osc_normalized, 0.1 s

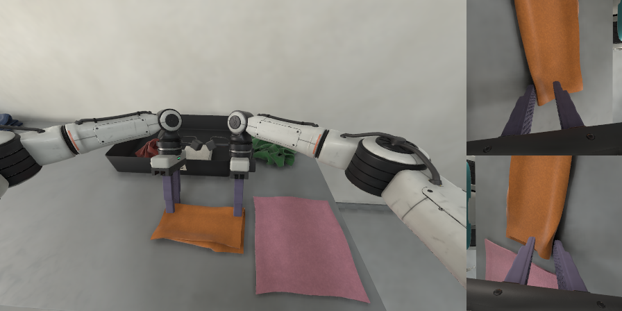R 393 18 28, -52 -2 -85, 85 3 -52, 32. L 384 220 28, -52 -2 -85, -85 -3 52, 32. Base. Head 6 43. Camera 153 8 474, 73 7 -68, 10 -100 0

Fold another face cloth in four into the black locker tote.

[0.017, 0.001, 0.028, 0.001, -0.014, 0.000, 0.50, 0.020, 0.004, 0.028, 0.000, -0.010, 0.001, 0.50, 0.000, 0.000, 0.000, 0.000, 0.000]
